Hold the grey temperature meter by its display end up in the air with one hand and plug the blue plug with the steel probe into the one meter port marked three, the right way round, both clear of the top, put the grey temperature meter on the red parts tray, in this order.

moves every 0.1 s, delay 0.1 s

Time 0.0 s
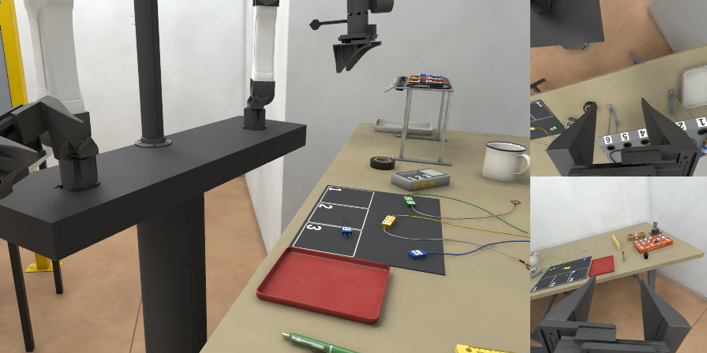C519 R440539391588524458452532418075 L563535586500600499552501586075

hold
R502500498499497501500 L503501495502498500500
R505499495498493503500 L506502488505494499500
R511498491496486507500 L512505475509489497500
R518497486495478511500 L518507462513483493500
R526497482493473514500 L518510450513480489500
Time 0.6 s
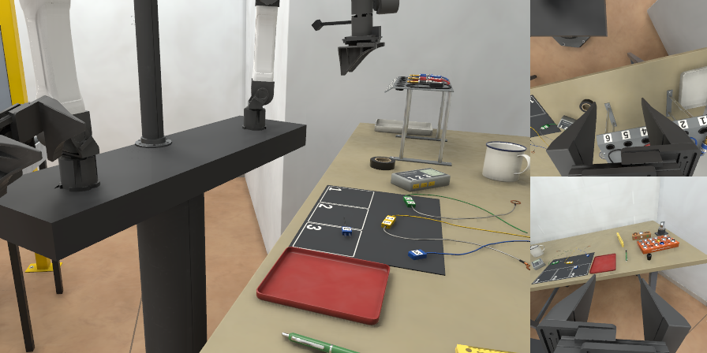C519 R443538388591528468461527412075 L565536580501600507544493590075

R531498481491471515500 L515511443509480484500
R537499481489470515500 L512513439506482482500
R541500482488470514500 L512513439504482480500
R545500484487470514500 L513513440503483480500
R549499486486470513500 L514514441502483481500
